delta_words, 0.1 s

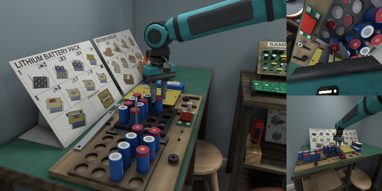R 53 321 766, 0 100 0, -90 0 -44, 31. Camera 1217, 0 38 92, 100 1 0

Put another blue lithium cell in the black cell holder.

R left 1 down 1 open 10
